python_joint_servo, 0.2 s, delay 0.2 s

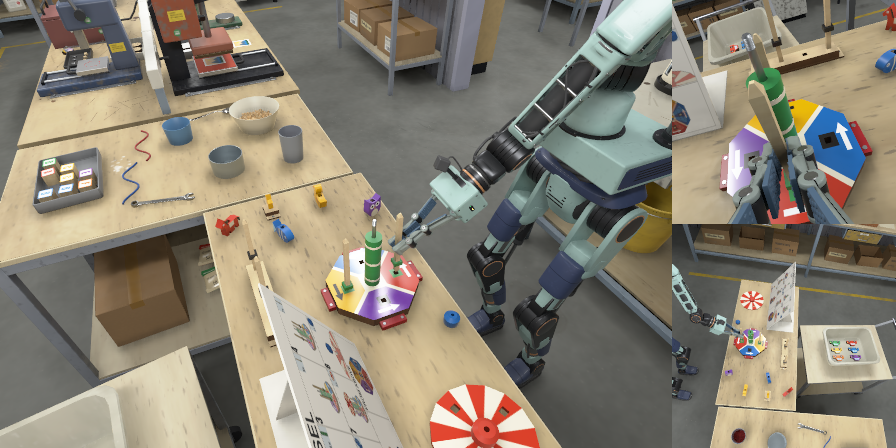R joints -48 44 -34 131 4 -38 -152, 588 99 114, 80 0 -60, 0 -100 0, 9. Torso joints 428. Base. Camera 915 628 743, -24 -69 -68, -93 36 -3
arm.servo_j([-0.837, 0.767, -0.602, 2.291, 0.063, -0.661, -2.645])
arm.gripper.move(0.009)
torso.move(0.428)
base.move(0.000, 0.000, 0.000)

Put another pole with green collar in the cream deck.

arm.servo_j([-0.842, 0.790, -0.599, 2.295, 0.081, -0.693, -2.641])
arm.gripper.move(0.000)
